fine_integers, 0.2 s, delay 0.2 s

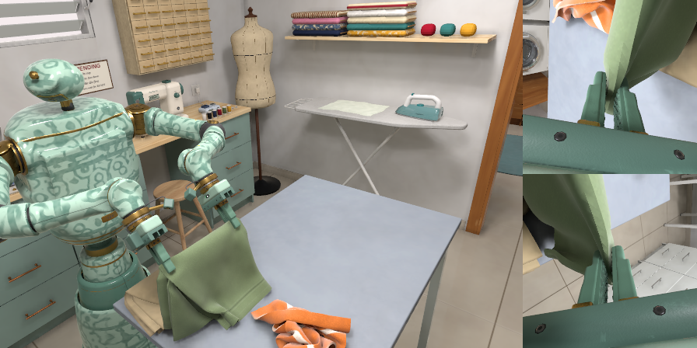R 661 -112 1036, 64 1 -77, 77 0 64, 7. L 661 117 1034, 64 1 -77, -77 -1 -64, 10. Base. Camera 1286 -473 1598, -59 68 -43, 77 63 -5
66086,-11168,103643,18238,18304,6663,699,66071,11657,103406,-18336,18056,-6455,988,0,0,0

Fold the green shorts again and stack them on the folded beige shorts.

61393,-11292,100781,17736,17856,7175,694,61290,11680,100516,-17836,17632,-6902,512,0,3,0
